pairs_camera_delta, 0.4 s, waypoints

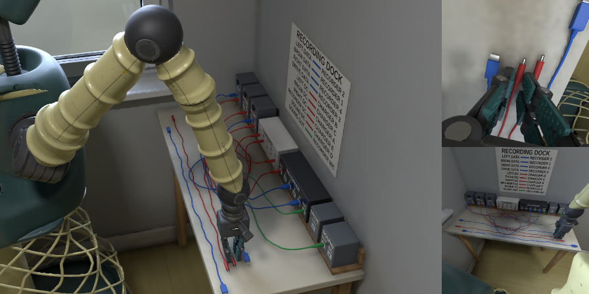R 33 296 1498, 0 81 59, -97 13 -18, 15. Base. Camera 1904, 0 -81 -59

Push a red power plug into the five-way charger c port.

position x=-1 y=+8 z=+6 rotation rx=+0.0 ry=+0.1 rz=-0.1 grip=+1 | base forward=+0 left=+0 turn_left=+0.0
